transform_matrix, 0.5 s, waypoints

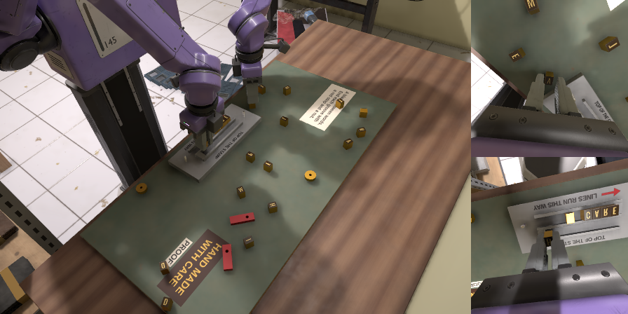R 406 -62 74, -15 0 -99, -3 100 0, 13. L 382 154 54, 0 0 -100, 69 -72 0, 22. Camera 871 -423 687, -46 46 -76, 76 64 -8
right matrix: -0.988 -0.030 -0.152 0.406 -0.030 1.000 -0.001 -0.062 0.152 0.003 -0.988 0.074; gripper: 0.013
left matrix: 0.724 0.690 0.003 0.382 0.690 -0.724 0.000 0.154 0.002 0.002 -1.000 0.054; gripper: 0.022

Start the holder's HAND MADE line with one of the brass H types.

right matrix: -0.989 -0.034 -0.147 0.409 -0.033 0.999 -0.006 -0.063 0.148 -0.001 -0.989 0.057; gripper: 0.006
left matrix: 0.714 0.701 0.003 0.382 0.701 -0.714 0.000 0.154 0.002 0.002 -1.000 0.034
